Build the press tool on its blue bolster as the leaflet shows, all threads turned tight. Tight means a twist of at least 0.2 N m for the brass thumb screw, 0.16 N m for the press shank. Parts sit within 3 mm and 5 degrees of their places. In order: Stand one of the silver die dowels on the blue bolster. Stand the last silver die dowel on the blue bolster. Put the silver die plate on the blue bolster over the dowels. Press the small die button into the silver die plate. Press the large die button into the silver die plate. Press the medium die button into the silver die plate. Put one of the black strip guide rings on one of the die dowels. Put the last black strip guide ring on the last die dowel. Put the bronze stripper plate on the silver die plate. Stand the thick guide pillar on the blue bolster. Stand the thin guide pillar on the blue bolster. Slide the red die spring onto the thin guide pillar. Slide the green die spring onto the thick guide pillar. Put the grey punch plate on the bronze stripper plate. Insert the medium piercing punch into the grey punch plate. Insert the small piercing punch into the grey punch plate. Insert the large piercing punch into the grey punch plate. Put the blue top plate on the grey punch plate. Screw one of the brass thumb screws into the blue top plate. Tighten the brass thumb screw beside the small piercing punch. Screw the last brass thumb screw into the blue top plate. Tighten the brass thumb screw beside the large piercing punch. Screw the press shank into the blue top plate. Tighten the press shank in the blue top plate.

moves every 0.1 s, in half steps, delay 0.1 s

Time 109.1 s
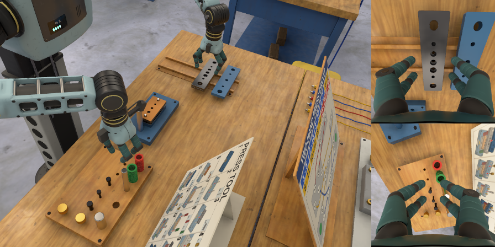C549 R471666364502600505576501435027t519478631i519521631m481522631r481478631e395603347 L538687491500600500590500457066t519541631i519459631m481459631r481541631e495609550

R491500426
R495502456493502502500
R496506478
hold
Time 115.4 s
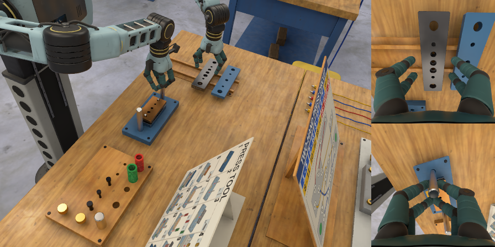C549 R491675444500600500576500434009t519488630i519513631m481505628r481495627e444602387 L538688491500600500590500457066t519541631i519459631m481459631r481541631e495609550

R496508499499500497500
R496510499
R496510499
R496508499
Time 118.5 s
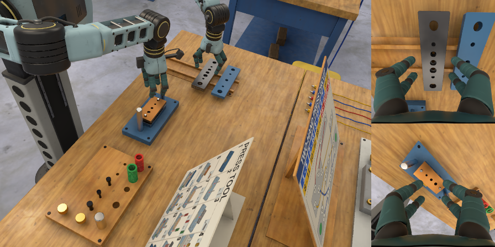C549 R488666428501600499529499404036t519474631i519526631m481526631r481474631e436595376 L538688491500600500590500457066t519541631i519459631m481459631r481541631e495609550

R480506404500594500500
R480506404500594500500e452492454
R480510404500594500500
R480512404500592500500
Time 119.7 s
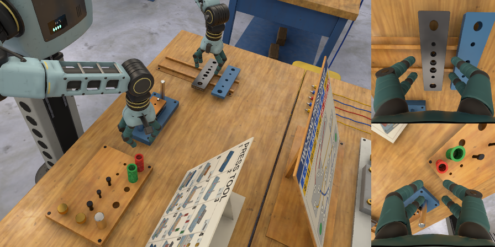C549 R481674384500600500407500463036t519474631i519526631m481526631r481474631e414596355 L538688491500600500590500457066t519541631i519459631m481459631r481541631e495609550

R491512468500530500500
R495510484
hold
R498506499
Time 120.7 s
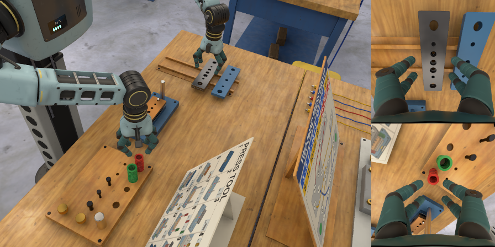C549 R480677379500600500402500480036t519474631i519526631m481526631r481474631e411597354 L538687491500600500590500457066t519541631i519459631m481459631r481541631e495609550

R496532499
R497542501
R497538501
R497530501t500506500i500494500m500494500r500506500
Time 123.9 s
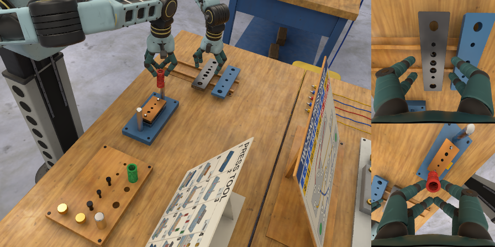C549 R492658444499600499401499484020t519483631i519518631m481507627r481493627e441588389 L538688491500600500590500457066t519541631i519459631m481459631r481541631e495609550

R503494537503502499500
R501502517
R498506506
R497506501
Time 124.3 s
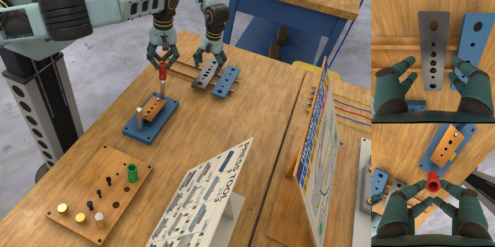C549 R493657452500600500401499485020t519483631i519518631m481507627r481493627e444588395 L538688491500600500590500457066t519541631i519459631m481459631r481541631e495609550

R496506499
R496504499
hold
hold
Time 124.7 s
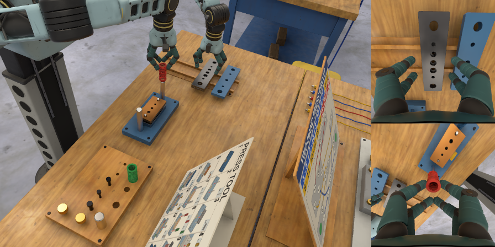C549 R493658453500600500401500485020t519483631i519518631m481507627r481493627e444589396 L538688491500600500590500457066t519541631i519459631m481459631r481541631e495609550

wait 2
R496506499
R499510497501500503500
R499514497
R499514497
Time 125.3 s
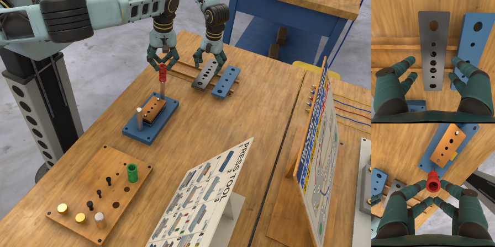C549 R494659452499600500401499485020t519483631i519518631m481507627r481493627e444589395 L538688491500600500590500457066t519541631i519459631m481459631r481541631e495609550

R496512499
R496510499
hold
hold
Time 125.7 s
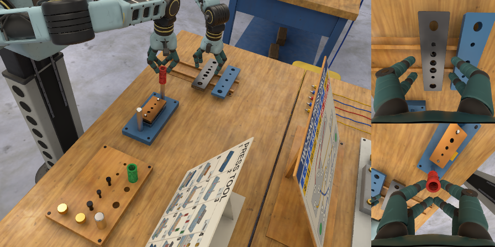C549 R494661452498600501401499485020t519483631i519518631m481507627r481493627e444591395 L538688491500600500590500457066t519541631i519459631m481459631r481541631e495609550

hold
hold
R496510499
R496524499
R496544499
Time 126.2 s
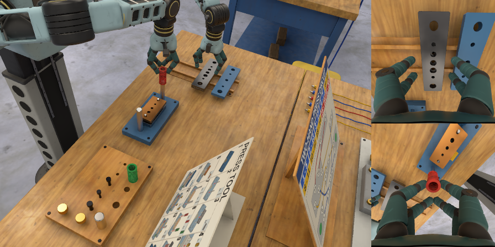C549 R494662452499600501401499485020t519483631i519518631m481507627r481493627e445591395 L538688491500600500590500457066t519541631i519459631m481459631r481541631e495609550

R496562499e510522509
R496572499e513530512
R498578499
R498576499
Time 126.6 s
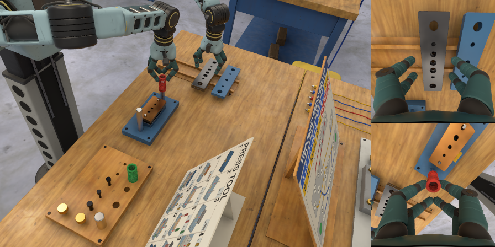C549 R494672452498600501401498485020t519483631i519518631m481507627r481493627e446594396 L538688491500600500590500457066t519541631i519459631m481459631r481541631e495609550

R496572499
R496558499t500508498i500485495
R496540499t500506499i500488496m500498500r500501500
R496522499t500502500i500496499m500499500
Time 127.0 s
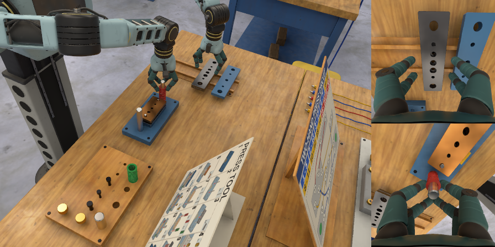C549 R494683452498600501401498485020t519482631i519518631m481507627r481493627e447600398 L538688491500600500590500457066t519541631i519459631m481459631r481541631e495609550

Rt500499500i500502500m500501500r500499500
Rt500497499i500504500m500503500r500497500
R496498499t500495499i500505500m500505500r500495500
R498486499t500492500i500508500m500513502r500486502
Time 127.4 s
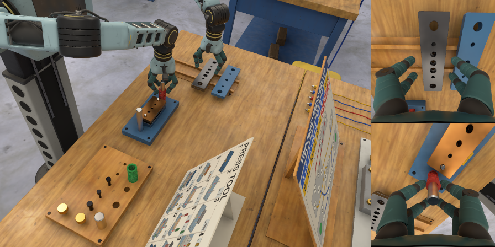C549 R494685452498600501401499485024t519480631i519520631m481508627r481492627e448601398 L538688491500600500590500457066t519541631i519459631m481459631r481541631e495609550

R498468499t500495500i500505500m500514503r500486503
R498438499m500512503r500488503
R497414497m500508502r500492502
R492406485
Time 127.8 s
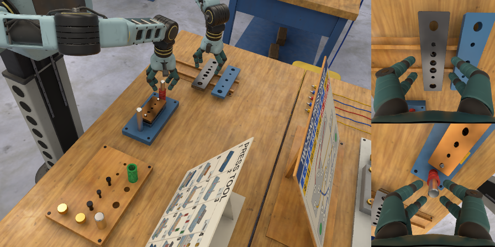C549 R494679452499600501401499485036t519474631i519526631m481522630r481478630e447599397 L538688491500600500590500457066t519541631i519459631m481459631r481541631e495609550

R489416467500496500500t500499500i500501500m500504500r500496500
R481442433500494500500m500503500r500497500
R474466402499490502500
R469484377500490500500
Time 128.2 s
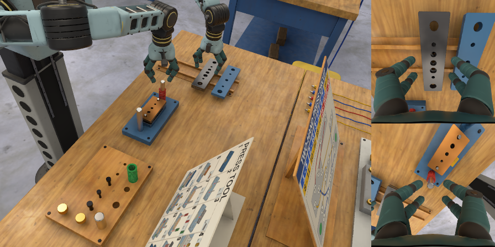C549 R492667447499600501401499483038t519473631i519527631m481527631r481473631e444593392 L538688491500600500590500457066t519541631i519459631m481459631r481541631e495609550

R463494361500488500500
R461498354498486499500
R460500352497486501500e426496406
R460504352497486501500e422500413
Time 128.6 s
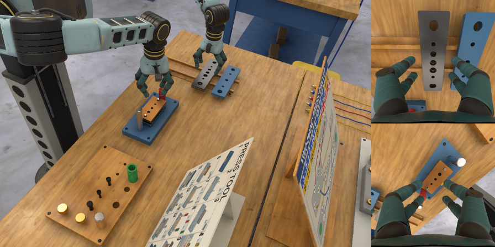C549 R488666426500600501403500477038t519473631i519527631m481527631r481473631e435590376 L538688491500600500590500457066t519541631i519459631m481459631r481541631e495609550

R462510352499486502500e422506421
R463520350500486500500
R462528352500488500500
R462534352498488499500
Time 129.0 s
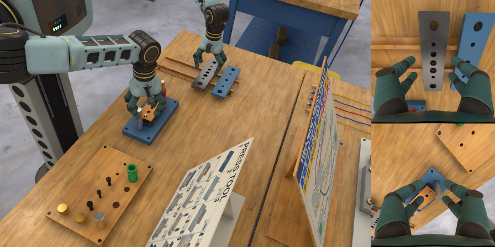C549 R483667403500600501405500469038t519473631i519527631m481527631r481473631e423591363 L538688491500600500590500457066t519541631i519459631m481459631r481541631e495609550

R461536354498488499500
R463536361497488501500
R466532372497488501500
R471526399497490501500
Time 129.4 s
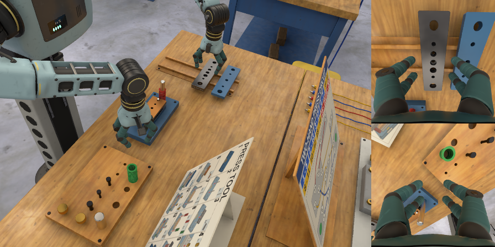C549 R478673381500600501407500463038t519473631i519527631m481527631r481473631e410595354 L538687491500600500590500457066t519541631i519459631m481459631r481541631e495609550

R479520426
R486514458498496499500
R494510479e496500499
R496508492
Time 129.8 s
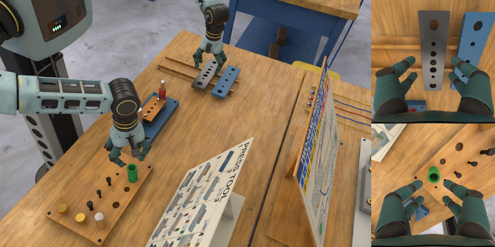C549 R475676369500600500408500460038t519473631i519527631m481527631r481473631e404598350 L538687491500600500590500457066t519541631i519459631m481459631r481541631e495609550

hold
hold
hold
R497508501
R497518501
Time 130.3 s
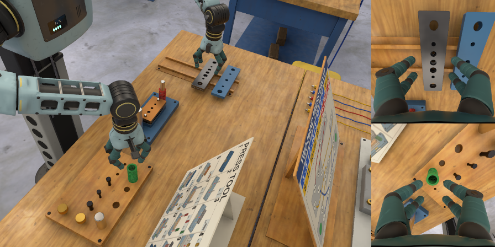C549 R475677369500600500409500460038t519473631i519527631m481527631r481473631e404598350 L538687491500600500590500457066t519541631i519459631m481459631r481541631e495609550

R497532501
R497542501
R497540501
R497530501t500505500i500494500m500495500r500505500
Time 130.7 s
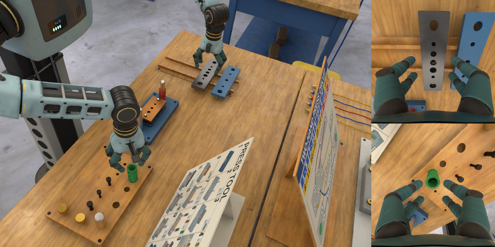C549 R475682369499600500409499460038t519473631i519527631m481527631r481473631e405600350 L538687491500600500590500457066t519541631i519459631m481459631r481541631e495609550

R497518501t500502500i500498500m500498500r500502500
Rt500504500i500492499m500493499r500507499
Rt500504500i500495500m500496500r500504500
Ri500495500m500496500r500504500
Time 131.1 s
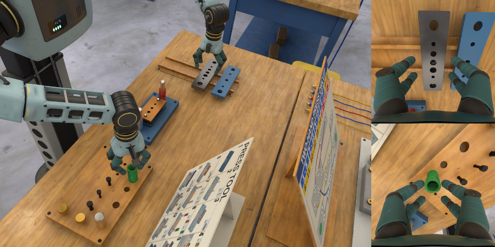C549 R475685369500600500409500460031t519476631i519524631m481524631r481476631e406601351 L538687491500600500590500457066t519541631i519459631m481459631r481541631e495609550

Rt500501500i500496500m500497500r500504500
Rt500499500i500501500m500496500r500504500
Rr500504500
R498496499i500498499m500501500r500499500
R498486499t500504499i500492498m500497499r500504499
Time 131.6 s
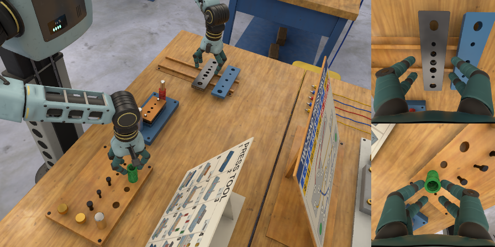C549 R475685369500600500409500460028t519477631i519521631m481518631r481482631e406601351 L538687491500600500590500457066t519541631i519459631m481459631r481541631e495609550

R497474503t500508498i500487496m500492497r500508497
R498458514t500509497i500486495m500489496r500511496
R499444531500498500500i500488496
R499436563500496500500t500509498i500487496m500494498r500506498
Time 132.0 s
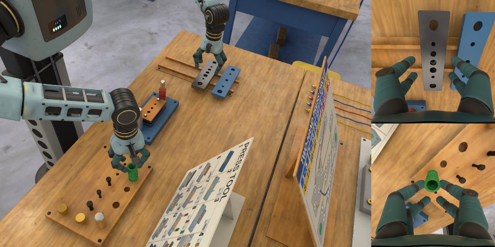C549 R475682369500600500409500460023t519479630i519518630m481512628r481489628e405600350 L538687491500600500590500457066t519541631i519459631m481459631r481541631e495609550

R500434596500494500500r500503499e526462518
R501436620500494500500
R501436632500494500500m500499500
R499434638500494500500
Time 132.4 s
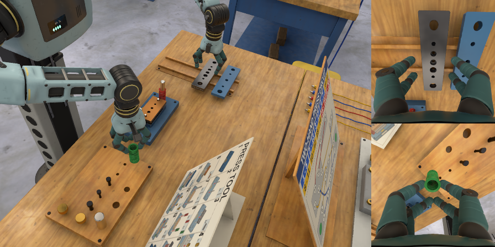C549 R475673381500600500409500458023t519480631i519519631m481507627r481493627e407595352 L538687491500600500590500457066t519541631i519459631m481459631r481541631e495609550

R499434640502494501500
R498436635502494501500
R499442625502494501500
R498454600502494501500
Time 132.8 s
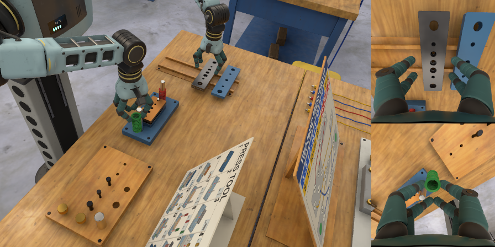C549 R475663402500600499411500455023t519480631i519519631m481508627r481493627e415589358 L538688491500600500590500457066t519541631i519459631m481459631r481541631e495609550

R498466573
R497484543
R498496520
R498504508e506496506
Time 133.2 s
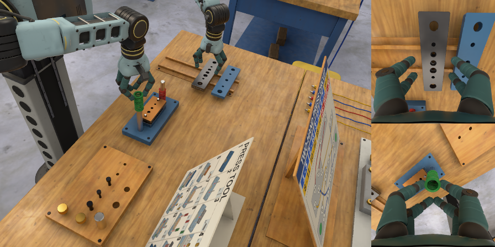C549 R475657416500600499412500452023t519480631i519519631m481508627r481493627e421586364 L538688491500600500590500457066t519541631i519459631m481459631r481541631e495609550

R497506501
R498506499
hold
R498502499
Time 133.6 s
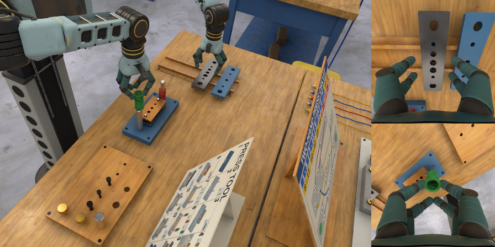C549 R475658417500600500412500452023t519480631i519519631m481508627r481493627e422585365 L538687491500600500590500457066t519541631i519459631m481459631r481541631e495609550

R496502499
hold
hold
hold
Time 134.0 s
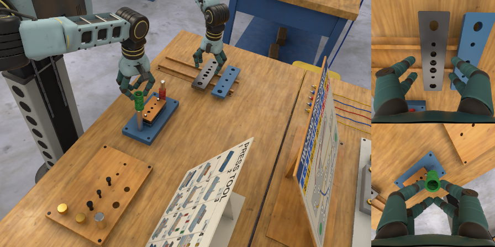C549 R475658417500600500412500452023t519480631i519519631m481508627r481493627e422585364 L538688491500600500590500457066t519541631i519459631m481459631r481541631e495609550

R496504501496500499500
R495510503494500500500
R495514503494500500500
R495514503
R496514501
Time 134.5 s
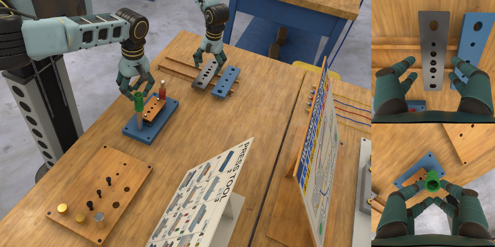C549 R475659417500600498412499452023t519480631i519519631m481508627r481493627e423585365 L538687491500600500590500457066t519541631i519459631m481459631r481541631e495609550

R496512499
hold
hold
hold
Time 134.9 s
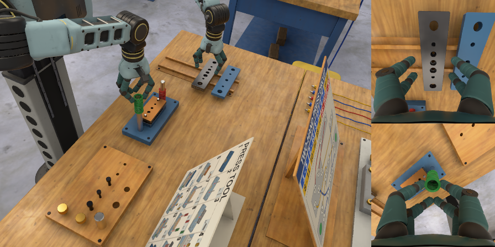C549 R475662417500600497412498452023t519480631i519519631m481508627r481493627e423586366 L538688491500600500590500457066t519541631i519459631m481459631r481541631e495609550

R497500501
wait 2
R496510499 L496508499
R496524499 L496518499
R496544499 L496534499
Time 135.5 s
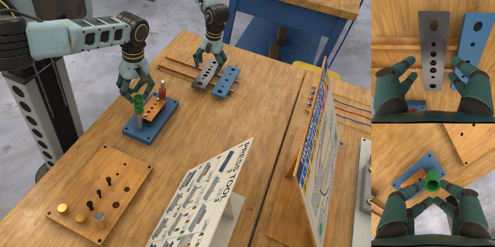C549 R475662417500600497412498452023t519480631i519519631m481508627r481493627e424586366 L538688491500600500590500457066t519541631i519459631m481459631r481541631e495609550

R498560499 L499544497
R498572499 L499542497
R498578499 L496534499t500493500i500506500m500506500r500494500
R496578499 Lt500487500i500512500m500512500r500488500
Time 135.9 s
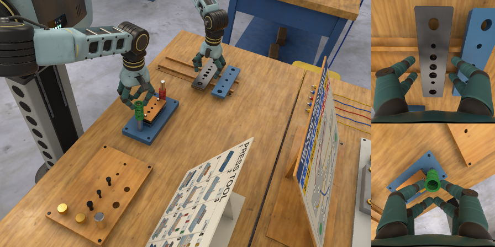C549 R475670417500600497412498452023t519480631i519519631m481508627r481493627e426590366 L538694491500600500590501457066t519541631i519459631m481459631r481541631e495611548

R496572499 Lt500488500i500512500m500512500r500488500
R496556501 Lt500497500i500504500m500504500r500496500
R496540501t500506498i500489497 Lt500489498i500516497m500516497r500484497
R496522499t500502499i500496499m500499500r500501500 Lt500477494i500534489m500534489r500467489
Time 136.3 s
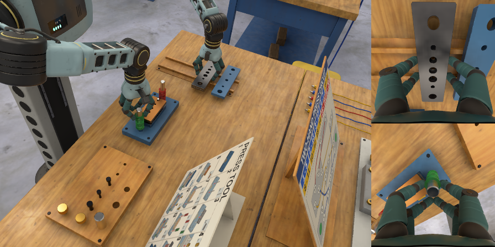C549 R475682417499600497412498452023t519480631i519519631m481508627r481493627e429595366 L538696491500600500590500457052t519534631i519465631m481465631r481534631e496612548

Rt500499500i500501500m500501500r500499500 Lt500469489i500545480m500545480r500455480
Rt500497500i500503500m500503500r500497500 Li500544481
R498500499t500495500i500505500m500506500r500494500
R497488501t500492501i500508500m500514503r500485503 Lr500457481
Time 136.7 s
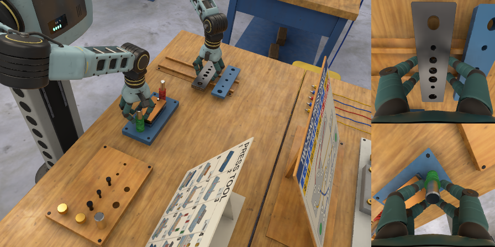C549 R475685417500600497412498452026t519478631i519520631m481508627r481492627e429597367 L538696491500600500590500457049t519532630i519467631m481467631r481532631e496612548

R497470501t500495500i500506500m500515503r500485503e494480500
R496440501t500499500m500513503r500487503 L496488501
R496412499t500501500r500492502 L496476499
R495400490m500505501r500495501 L488456490
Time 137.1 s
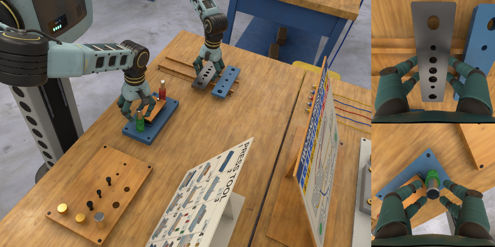C549 R475681417500600497412499452039t519472631i519527631m481523630r481478630e428594367 L538696491500600500590500457049t519532630i519467631m481467631r481532631e496612548

R488406477t500505500i500495500m500496501r500503501 L480436477
R476436449500498500500m500496500 L458422453
R467468419t500505500i500495500m500495500 L438410431
R460502391502496501500i500498500m500499500r500501500 L421412411
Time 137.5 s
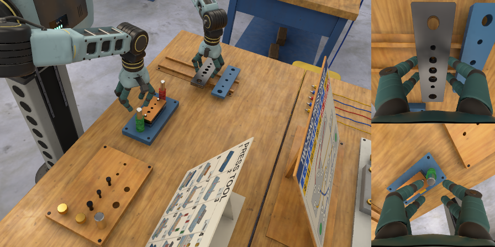C549 R474667414500600497412499452032t519476631i519524631m481523631r481476631e422588364 L536690489500600500590500457049t519532630i519467631m481467631r481532631e495610549

R457524376t500504499i500494498m500494498r500506498e415524442 L413414402
R455540369502496501500t500503500i500497500m500498500r500502500e410530445 L410418399
R453546368t500503499i500495499m500496499r500505499e412532454 L407420400
R451550368500496500500t500499501i500501501m500502501r500499501 L407422400e515462431
